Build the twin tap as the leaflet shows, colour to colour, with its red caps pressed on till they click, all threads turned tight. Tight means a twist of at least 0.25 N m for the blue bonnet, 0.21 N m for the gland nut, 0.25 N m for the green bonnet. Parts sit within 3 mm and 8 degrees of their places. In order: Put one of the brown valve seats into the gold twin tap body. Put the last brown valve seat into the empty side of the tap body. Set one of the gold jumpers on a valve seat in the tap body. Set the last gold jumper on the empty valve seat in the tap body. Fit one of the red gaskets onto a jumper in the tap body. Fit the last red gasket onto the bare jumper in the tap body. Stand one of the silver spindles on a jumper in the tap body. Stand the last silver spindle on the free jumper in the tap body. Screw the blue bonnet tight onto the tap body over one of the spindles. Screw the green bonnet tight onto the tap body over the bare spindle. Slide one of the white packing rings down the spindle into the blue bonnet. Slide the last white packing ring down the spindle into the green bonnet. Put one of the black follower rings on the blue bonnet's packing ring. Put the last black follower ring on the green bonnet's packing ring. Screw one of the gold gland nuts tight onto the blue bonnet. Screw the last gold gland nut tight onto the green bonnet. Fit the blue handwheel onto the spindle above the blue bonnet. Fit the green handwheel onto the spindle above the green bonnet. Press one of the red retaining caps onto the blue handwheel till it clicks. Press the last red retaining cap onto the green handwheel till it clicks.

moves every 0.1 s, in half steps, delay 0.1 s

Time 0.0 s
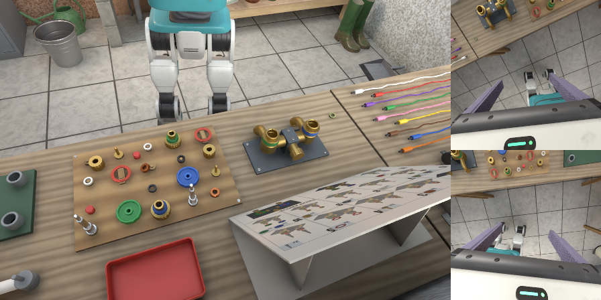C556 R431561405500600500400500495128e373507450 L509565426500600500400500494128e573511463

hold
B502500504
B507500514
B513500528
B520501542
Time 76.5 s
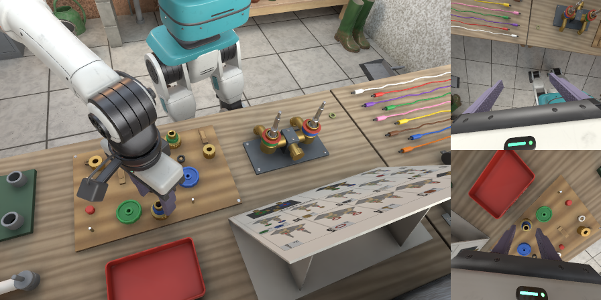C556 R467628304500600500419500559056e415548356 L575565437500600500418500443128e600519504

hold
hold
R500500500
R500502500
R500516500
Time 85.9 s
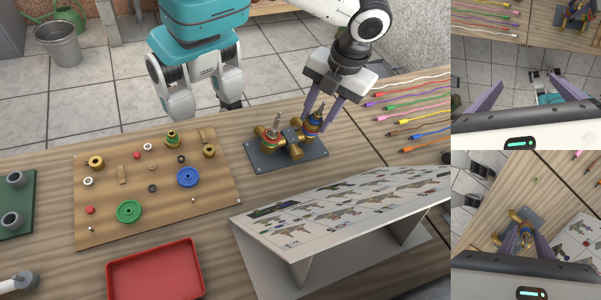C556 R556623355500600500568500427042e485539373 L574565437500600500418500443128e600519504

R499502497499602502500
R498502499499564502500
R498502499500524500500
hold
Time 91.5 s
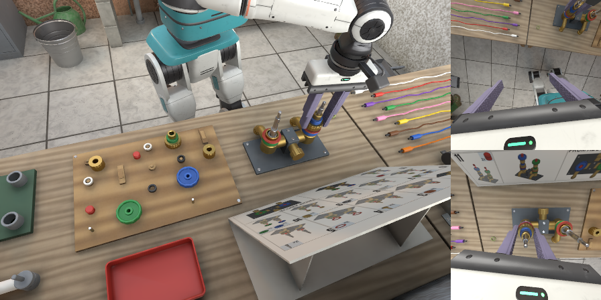C556 R556623355500600500400500494042e482551367 L574565437500600500418500443128e600519504

R500500500500610500500
R502500501500610500500
R502500501500610500500
R502500501500610500500
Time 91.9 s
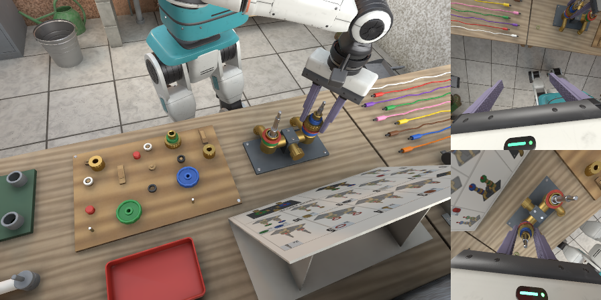C556 R556623355500600500428500569042e482549368 L574565437500600500418500443128e600519504

R503500499500610500500
R503500499500610500500e500486506
R503500499498610499500
R503500499498610499500
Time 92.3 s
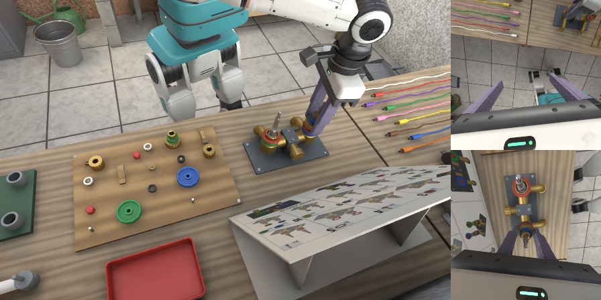C556 R556623355499600500502500600042e483547369 L574565437500600500418500443128e600519504

R503500499498610499500
R503500499498610499500
R503500499498610499500
R502500496498610499500
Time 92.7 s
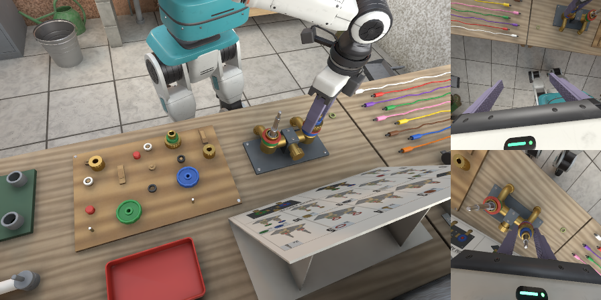C556 R556623355500600500575500567042e483545369 L574565437500600500418500443128e600519504

R502500496498610499500
R502500496498610499500e505482509
R502500496498610499500
R502500496499610502500
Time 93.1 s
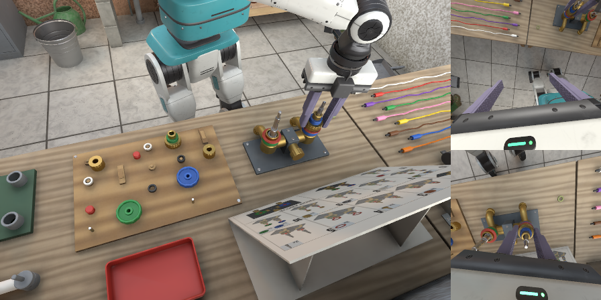C556 R556623355500600500600500491042e483543370 L574565437500600500418500443128e600519504

R501500498499610502500
R499500497500610500500
R499500497500610500500
R499500497499610502500
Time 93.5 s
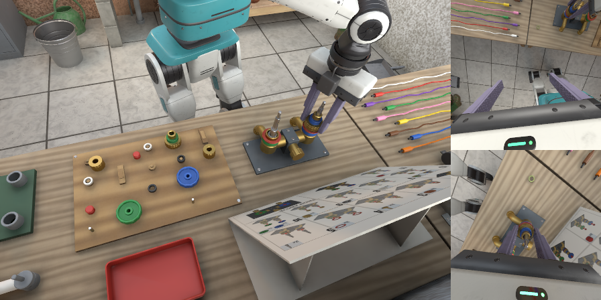C556 R556623355500600500561500421042e484540372 L575565437500600500418500443128e600519504

R499500497499602502500
R499500497500564500500
R499500497500524500500
hold
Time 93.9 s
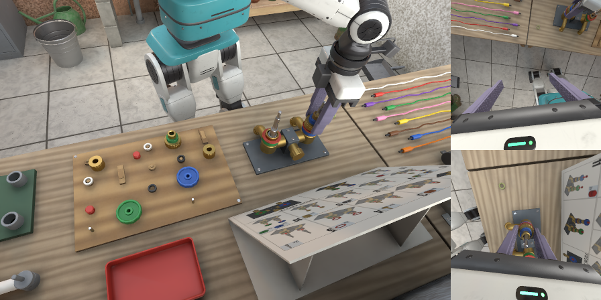C556 R556623355500600500506500400042e485539373 L575565437500600500418500443128e600519504

hold
R499500497500498500514
hold
hold
hold
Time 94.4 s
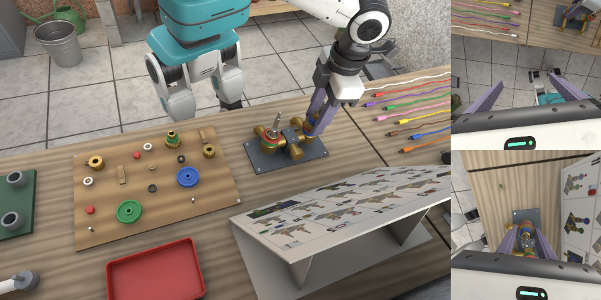C556 R556623355500600500506500400056e485539373 L575565437500600500418500443128e600519504

R499500502500492500500
R501500503500456500500
R502500501500416500500
R500502500500396500500
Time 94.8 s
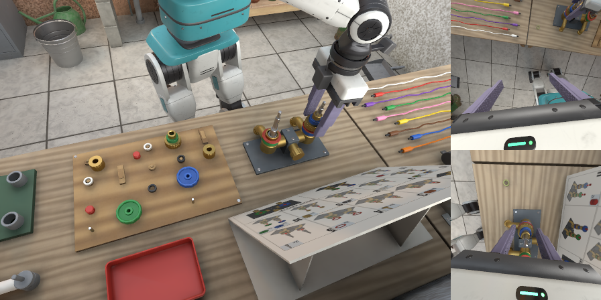C556 R556623355500600500528500404056e485539373 L575565437500600500418500443128e600519504

R500500500500392500500
R499500502500392500500
R500500500500392500500
R500500500500392500500
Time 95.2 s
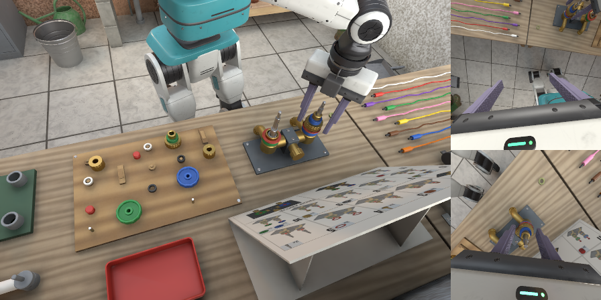C556 R556623355500600500589500454056e484542371 L575565437500600500418500443128e600519504

R500500500500394500500e499506497
R500500500500394500500
R500500500498392499500
R500500500500392500500
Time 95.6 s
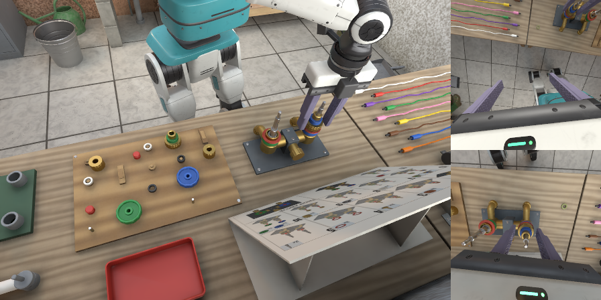C556 R556623355500600500595500532056e483544370 L575565437500600500418500443128e600519504

R500500500500392500500
R500502500500392500500
R500500500500394500500
R500500500500394500500
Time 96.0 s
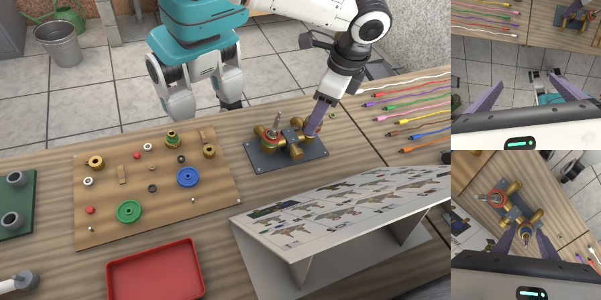C556 R556623355500600500542500591056e483546369 L575565437500600500418500443128e600519504

R500500500500392500500
R500500500500392500500
R500500500500392500500e498500499
R500500500500394500500
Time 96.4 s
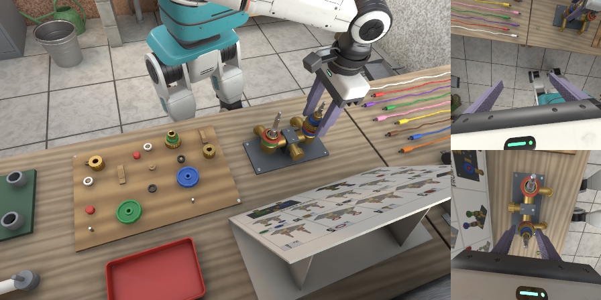C556 R556623355500600500464500593056e482548368 L575565437500600500418500443128e600519504

R502500501500394500500
R500502500500392500500
R500500500500392500500
R500500500499392502500
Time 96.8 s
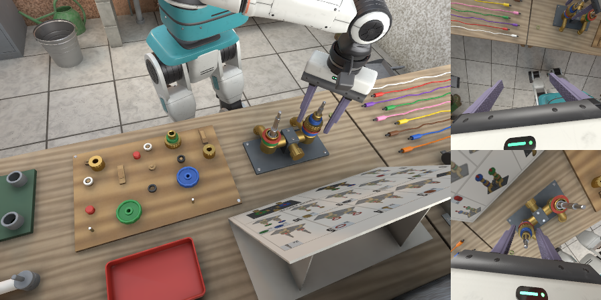C556 R556623355500600500408500539056e482549368 L575565437500600500418500443128e600519504

R500500500499392502500
R500500500500394500500
R500500500500400500500
R500500500500438500500
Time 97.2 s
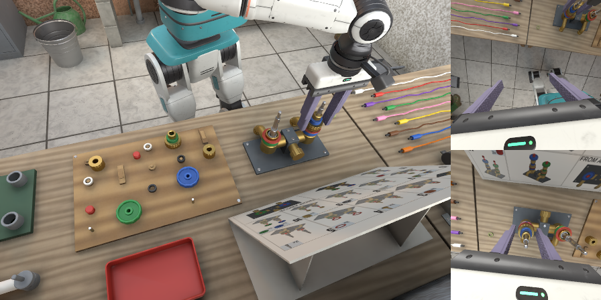C556 R556623355500600500408500461056e482551367 L575565437500600500418500443128e600519504

R500500500500478500500
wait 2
R500500500500500500460
R500500500500500500460
R500500500500500500460
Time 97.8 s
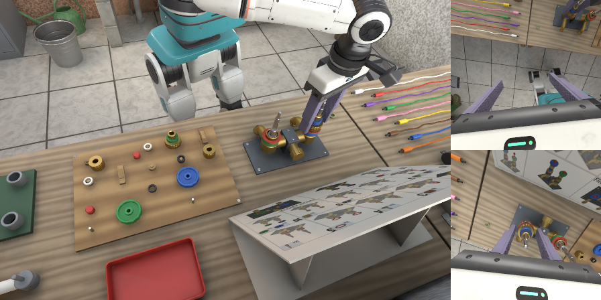C556 R556623355500600500417500445056e482552367 L575565437500600500418500443128e600519504

hold
R500500500500500500460
R500500500500500500490
R500500500500508500490
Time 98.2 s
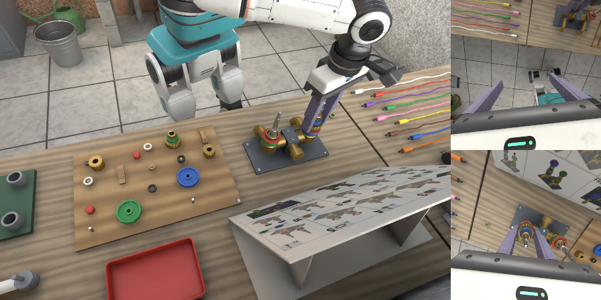C556 R556623355500600500417500445042e482552367 L575565437500600500418500443128e600519504

R500500500500546500490
R500500500500584500500
R500500500500602500500e503488503
R500500500500608500500
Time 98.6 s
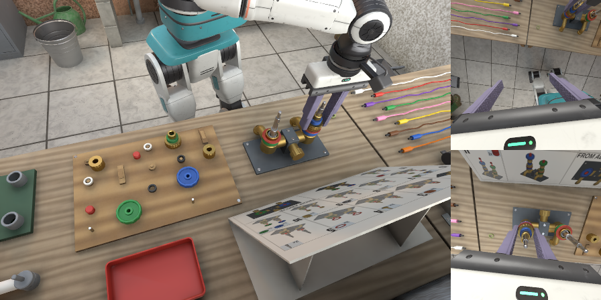C556 R556623355500600500401500484042e482551367 L574565437500600500418500443128e600519504

R500500500500608500500
R500500500500608500500
R500500500500608500500
R502500501500608500500
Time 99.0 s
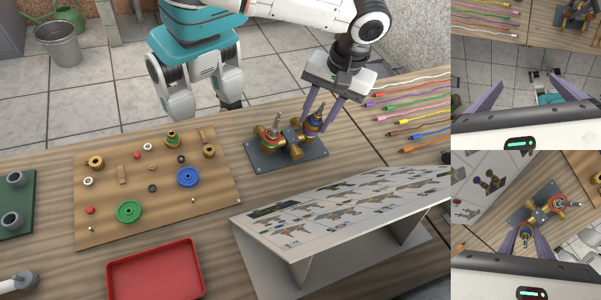C556 R556624355500600500420500560042e482549368 L574565437500600500418500443128e600519504

R503500499500608500500
R503500499500608500500
R503500499500608500500
R503500499500608500500e501486507
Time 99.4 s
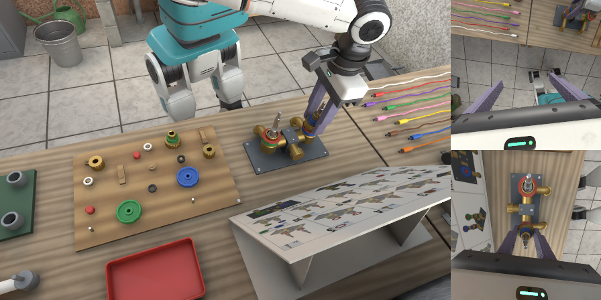C556 R556624355500600500488500599042e482548368 L574565437500600500418500443128e600519504

R503500499500606500500
R503500499498608499500
R501500498498608499500
R501500498498608499500
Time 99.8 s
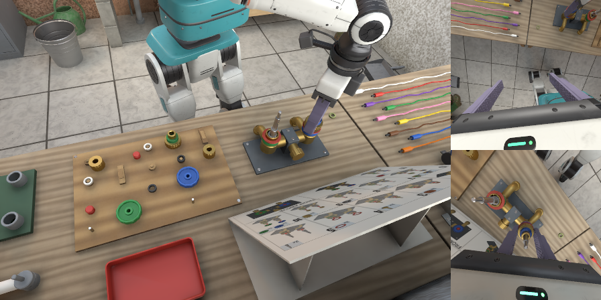C556 R556624355500600500563500577042e483546369 L574565437500600500418500443128e600519504

R501500498498608499500
R501500498498608499500
R501500498500608500500
R501500498500608500500
